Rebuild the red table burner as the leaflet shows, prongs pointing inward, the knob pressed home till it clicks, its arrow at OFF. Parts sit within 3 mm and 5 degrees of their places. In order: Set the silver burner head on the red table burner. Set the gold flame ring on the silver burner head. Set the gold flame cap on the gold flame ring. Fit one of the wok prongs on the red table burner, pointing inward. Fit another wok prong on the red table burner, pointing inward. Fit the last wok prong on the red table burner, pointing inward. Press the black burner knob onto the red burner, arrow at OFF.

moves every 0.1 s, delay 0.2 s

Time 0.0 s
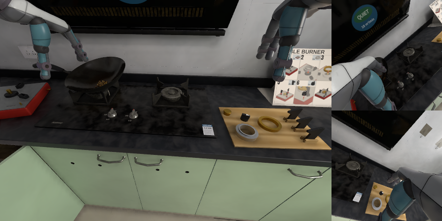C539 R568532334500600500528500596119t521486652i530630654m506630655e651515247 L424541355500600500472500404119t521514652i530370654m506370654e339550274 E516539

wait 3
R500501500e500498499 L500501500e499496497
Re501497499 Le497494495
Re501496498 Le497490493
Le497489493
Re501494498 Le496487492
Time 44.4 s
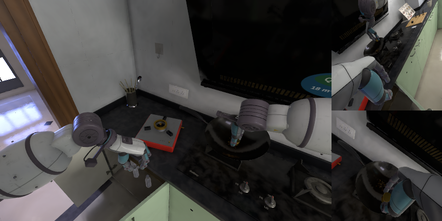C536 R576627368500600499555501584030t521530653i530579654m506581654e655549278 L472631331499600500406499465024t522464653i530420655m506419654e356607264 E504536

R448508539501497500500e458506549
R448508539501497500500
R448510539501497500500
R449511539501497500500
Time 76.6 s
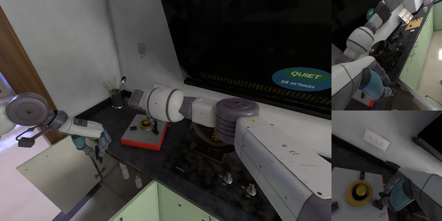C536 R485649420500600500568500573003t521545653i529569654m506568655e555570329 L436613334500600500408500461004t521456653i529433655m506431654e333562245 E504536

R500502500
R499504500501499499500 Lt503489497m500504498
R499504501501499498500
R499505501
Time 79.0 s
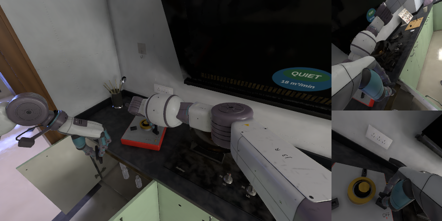C536 R485657421503600502567497574004t521545654i529569655m505569655e552574329 L436613334500600500408500461004t521456653i529433655m506431654e333562245 E504536

Rt500499500i500501500m500501500
R500498500 L500501501500499500500
R500491500t500499499i500501499m500501499 L501505504500495500500
R502481499500501500500t500501500i500499500m500499500 L502510511500490500500
R508472492500506500500t500498500i500502500m500502500 L503515525500484500500
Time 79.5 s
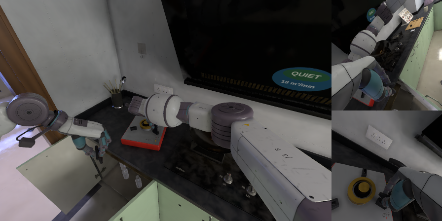C536 R485655421503600502567497574007t521543653i529570654m505570655e552573329 L436614334500600500409500458004t521456653i529433655m506431654e333562245 E504536

R515468483500512501500t500495500i500506500m500507500 L505519539500479500500
R526473472500515501500t500492500i500509500m500511500 L507520550500478500500
R536483462499516500500t500495500m500508500 L508518556501478500500
R542490457498516500500i500504500 L508516559501478501500
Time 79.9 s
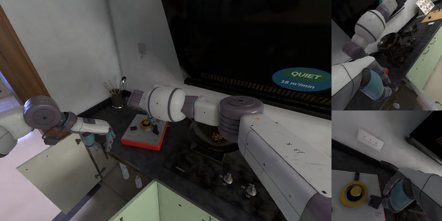C536 R493643412502600503578497562021t521537653i529577654m505578655e562567330 L439622352501600499426500432004t521456653i529433655m506431654e338575253 E504536

R542491455498515500500e545494494 L508515560501478501500
R542492455498514500500e542475496 L508514560502478501500
R542494455498514500500e537456497 L508514559502477501500
R542494455498514500500e532446496 L508513560502476501500
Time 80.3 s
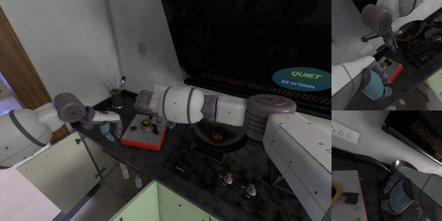C536 R508640396501600503588498547024t521536653i529580654m505580655e581563328 L441628373501600499447499415004t521456653i529433655m506431654e350592268 E504536

R542494454498514500500e527442494 L508513561501476501500
R543494454497514500500e528454491 L509513561501475501500
R544494454497514500500e533471487 L509512561502474502500
R544494454497514500500e533475486 L510513560502474502500
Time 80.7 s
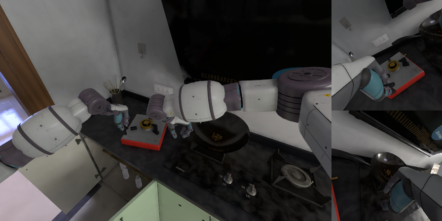C536 R527637375500600502597499526024t521536653i529580654m505580655e595542325 L445635401502600499484499401004t521456653i529433655m506431654e367603286 E504536

R543493455498515500500e533479484 L510514558502474501500
R538492459498515500500 L508519551502476501500
R533493464498514500500 L506523541502480502500
R523494474498513500500e518490489 L504523525501486502500
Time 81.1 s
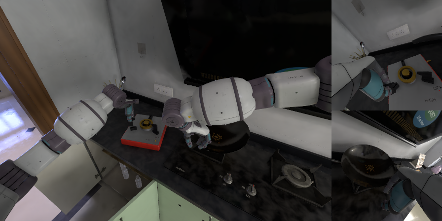C536 R542634359500600502600500508024t521536653i529580654m505580655e609534318 L447641422501600499516499401004t521456653i529433655m506431654e388608301 E504536

R514495484499511500500e505482495 L502520513501492501500
R505495494499507499500e498485499 L499510505502496501500
R501498498e498495500
Re499499501
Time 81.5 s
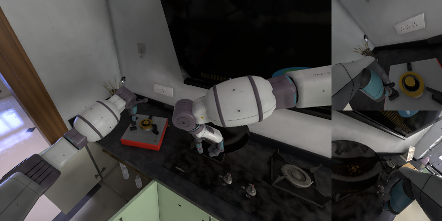C536 R549632351500600502600501493024t521536653i529580654m505580655e614529315 L449649429500600499529499404004t521456653i529433655m506431654e396611305 E504536

hold
hold
hold
hold
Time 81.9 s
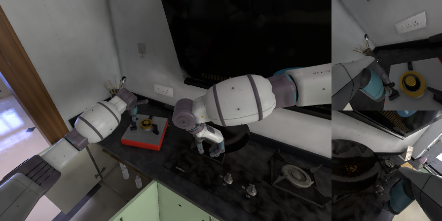C536 R549632351500600501600500493024t521536653i529580654m505580655e613529315 L449649428500600500530500405004t521456653i529433655m506431654e396611305 E504536

R498500499 L499500500
hold
R499499500
hold
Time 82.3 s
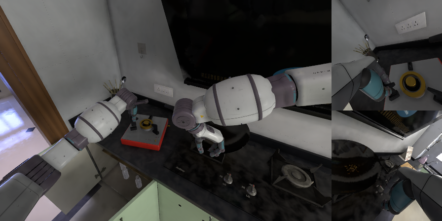C536 R549632351500600500600500493024t521536653i529580654m505580655e613529315 L449649429500600500530500405004t521456653i529433655m506431654e396611305 E504536

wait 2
L499499500499499500500
L497500500499498500500
L497500500499497500500
L496501499499496500500e500497501
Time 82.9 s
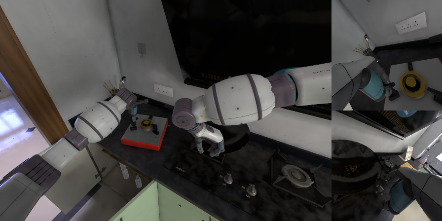C536 R549632351500600500600500493024t521536653i529580654m505580655e613529315 L448649429500600499531500405004t521456653i529433655m506431654e397611305 E504536

L497502499499497500500
L498503500
L500507499
L500506500
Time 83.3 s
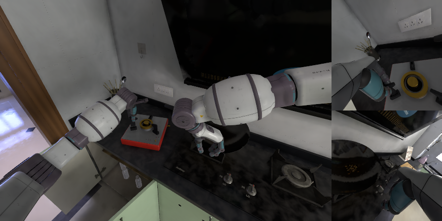C536 R549632351500600501600500493024t521536653i529580654m505580655e613529315 L447650429500600498535499406004t521456653i529433655m506431654e397610306 E504536

L500504500
L500505500
L500505500
L500505500
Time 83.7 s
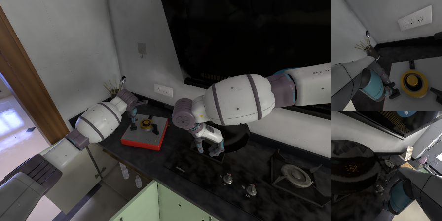C536 R549632351500600500600500493024t521536653i529580654m505580655e613529315 L447653428500600498535498406004t521456653i529433655m506431654e397611305 E504536

L500505500
L500506500
L500506500
L500505500
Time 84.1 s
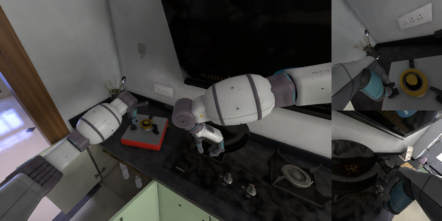C536 R549632351500600500600500493024t521536653i529580654m505580655e613529315 L447655429500600498535498406004t521456653i529433655m506431654e398612305 E504536

L500505499
L500505499
L500505500
hold
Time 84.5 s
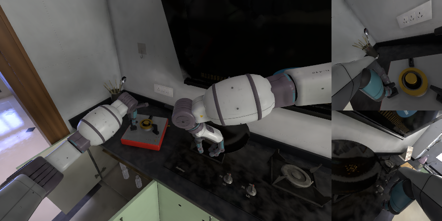C536 R549632351500600500600500493024t521536653i529580654m505580655e613529315 L447657428500600498535498406004t521456653i529433655m506431654e398613304 E504536

L500500500
hold
hold
hold
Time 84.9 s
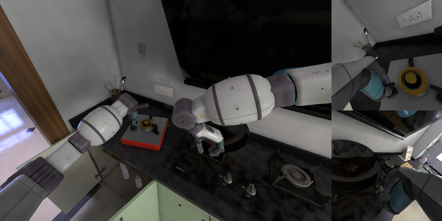C536 R549632351500600500600500493024t521536653i529580654m505580655e613529316 L447658429500600498535498406004t521456653i529433655m506431654e398613305 E504536

hold
hold
L500499500t501491498i500507498m500503499
Lt501497499i500503499m500501499
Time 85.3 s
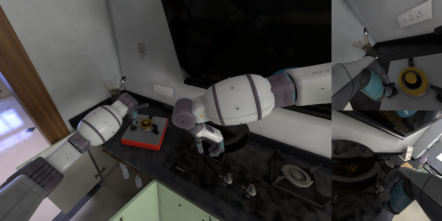C536 R549632351500600500600500493024t521536653i529580654m505580655e613529316 L447658429500600498535498406004t521456653i529433655m506431654e398613305 E504536

Lt500501500i500500499m500499500
L500498500i500499500
L500490500i500499500m500499500
L500480499
L499469492500502500500t500501500i500499500m500498500
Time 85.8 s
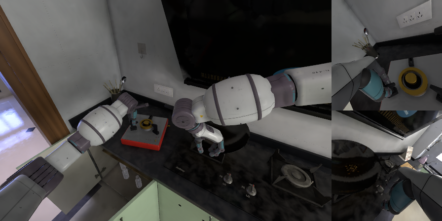C536 R549632351500600500600500493024t521536653i529580654m505580655e613529315 L447656428500600498535498406007t521458653i529431655m506430654e398613305 E504536

L497464480500504500500t500505500i500494500m500495500
L494468463500506500500t500508500i500489500m500491500
L492476449500507500500t500508500i500488500m500490500e459498472
L490483441500507500500t500505500e456498466
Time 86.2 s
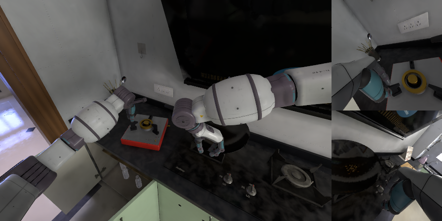C536 R548632351500600500600500493024t521536653i529580654m505580655e613529315 L446642421500600499530499405017t521462653i530426655m506425654e390610301 E504536

L491485440499507499500t500501500e458496464
L492486444499507499500e463494466
L493488451499506500500e468492471
L495490462498505500500
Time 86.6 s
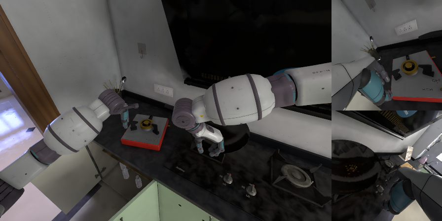C536 R549632351500600501600500493024t521536653i529580654m505580655e613529316 L442635398500600501520501402028t521466653i530418655m506418654e373609287 E504536

L497490475498505499500
L499494488
L499499496499501500500
hold
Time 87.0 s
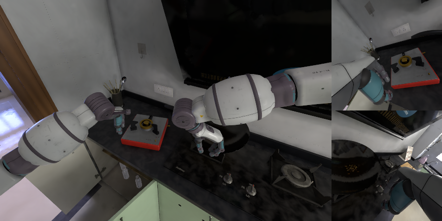C536 R549632351500600500600500493024t521536653i529580654m505580655e613529316 L441632386500600500514500401028t521466653i530418655m506418654e365606280 E504536

hold
hold
hold
L501500500
L501501500
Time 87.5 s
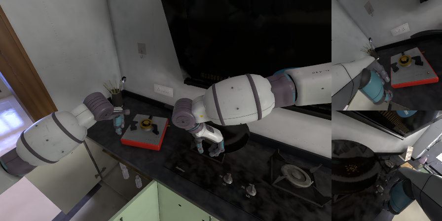C536 R549632351500600500600500493024t521536653i529580654m505580655e613529316 L441632386500600500514500401028t521466653i530418655m506418654e365606280 E504536

hold
hold
hold
hold
B498497496
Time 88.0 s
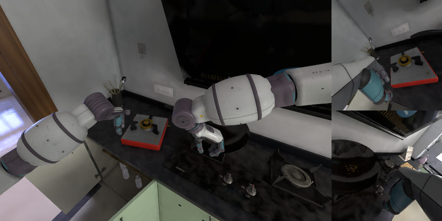C536 R549632351500600500600500493024t521536653i529580654m505580655e613529316 L441632386500600500514500401028t521466653i530418655m506418654e365606280 E504536

B494493490
B490487482
B486482474
B482478467
B478474462
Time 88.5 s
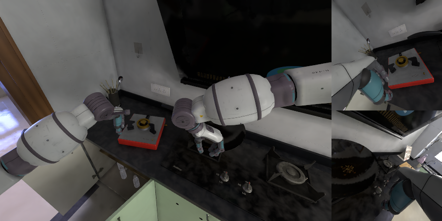C536 R549632351501600500600499493024t521536653i529580654m505580655e614529315 L441632385500600500514500401028t521466653i530418655m506418654e366606279 E504536

B475470457
B473467452
B471466449
B470464447
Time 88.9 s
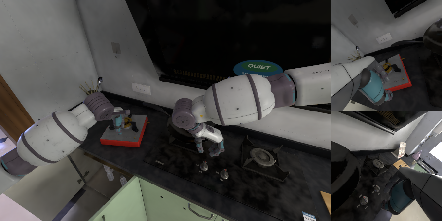C536 R549632351500600500600500493024t521536653i529580654m505580655e617529311 L441632385500600500514500401028t521466653i530418655m506418654e369606280 E504536

B469463446
B469464446
B470465447
B471466450
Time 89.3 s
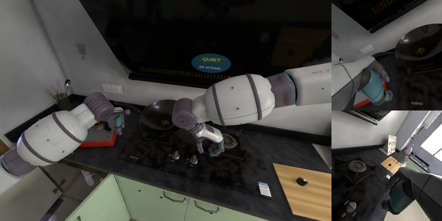C536 R548632351500600500600500493024t521536653i529580654m505580655e617529311 L441632385500600500514500401028t521466653i530418655m506418654e368606281 E504536

B473468453
B476471457
B480475463
B483479469
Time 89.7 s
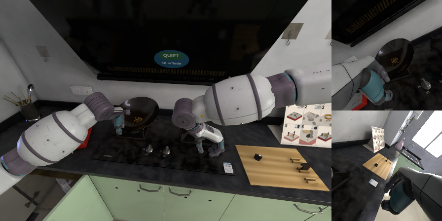C536 R548632351500600501600500493024t521536653i529580654m505580655e616529313 L441632386500600500514500401028t521466653i530418655m506418654e367607281 E504536

B487484476
B491489483
B495494491
B500496495
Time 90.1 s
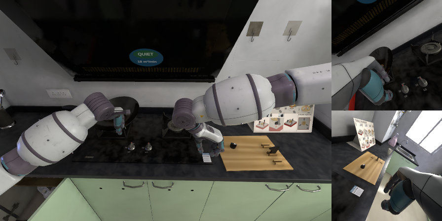C536 R548632351500600501600500493024t521536653i529580654m505580655e614529315 L441632386499600500514500401028t521466653i530418655m506418654e365607281 E504536

B506494492
B513489483
B520483472
B525476462
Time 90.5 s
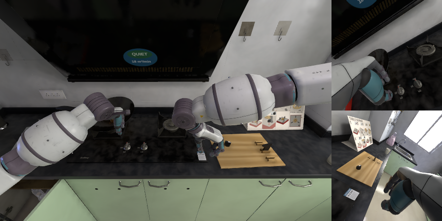C536 R549631351501600501600499493024t521536653i529580654m505580655e615529316 L441632386500600500514500401028t521466653i530418655m506418654e367607281 E504536

B530471455
B535467449
B538464444
B540462441
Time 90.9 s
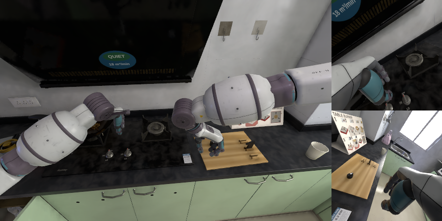C536 R549632351500600501600500493024t521536653i529580654m505580655e617529315 L441632386500600500514500401028t521466653i530418655m506418654e369606284 E504536

B540461440
B541461439
B540461440
B538464444
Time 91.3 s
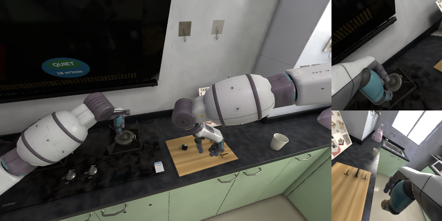C536 R549632351500600500600500493024t521536653i529580654m505580655e618529315 L441632385500600500514500401028t521466653i530418655m506418654e369606285 E504536

B534467449
B530472455
R498498498 B525476462
B520482471
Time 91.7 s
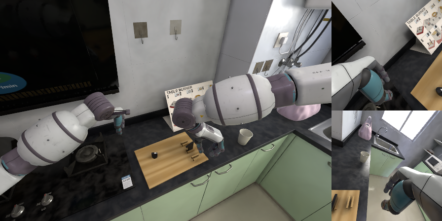C536 R548632351500600500600500493024t521536653i529580654m505580655e613529315 L441632385500600499514499401028t521466653i530418655m506418654e365606279 E504536

B513488481
B507494491
hold
hold
